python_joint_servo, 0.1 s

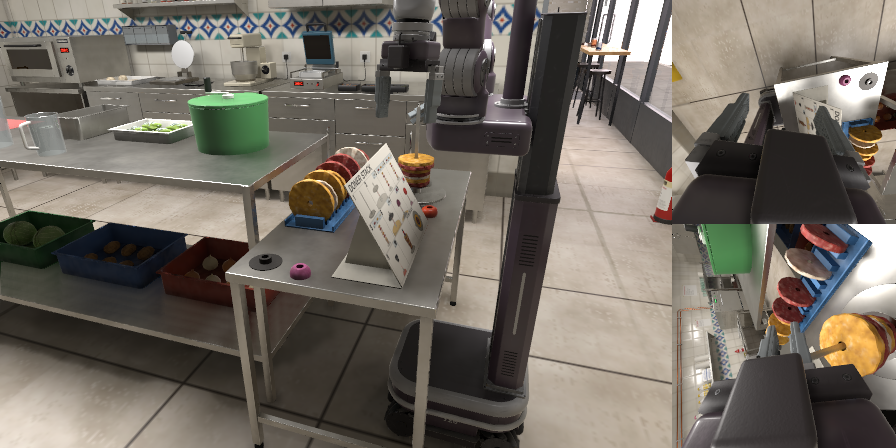R joints 82 38 34 107 -109 -64 76, 279 -399 985, 81 39 -45, -27 -43 -86, 20. L joints 77 6 -10 133 0 45 -9, 125 476 1169, 2 10 -99, 93 -36 -1, 94. Torso joints 791. Base. Camera -49 1300 1328, 33 -85 -41, -94 -35 -3
right.servo_j([1.439, 0.666, 0.590, 1.869, -1.899, -1.114, 1.318])
right.gripper.move(0.020)
left.servo_j([1.349, 0.105, -0.178, 2.319, 0.002, 0.791, -0.154])
left.gripper.move(0.094)
torso.move(0.791)
base.move(0.000, 0.000, 0.000)

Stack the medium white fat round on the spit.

right.servo_j([1.211, 0.439, 0.599, 2.019, -1.696, -0.987, 1.271])
right.gripper.move(0.017)
left.servo_j([1.350, 0.106, -0.179, 2.318, 0.003, 0.794, -0.156])
